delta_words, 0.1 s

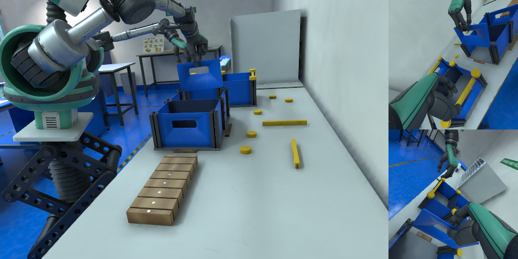R -2 145 1153, 9 99 7, 26 -9 96, 0, tips 16 38 124, 24 52 125, 6 53 125, -10 43 56, -22 42 51. L -73 176 1431, 0 100 -1, -81 0 59, 26, tips 15 -26 124, 23 -67 126, 6 -67 125, -10 -40 66, -21 -39 59. Base. Camera 1184, -4 35 93, 100 10 0

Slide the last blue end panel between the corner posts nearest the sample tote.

R left 1 down 3 away 1 open 1t502507498i499496499m500497499r500499500l500500500 L right 0 open 1t500500500i500500500m500500500r500500500l500501500 B500500500
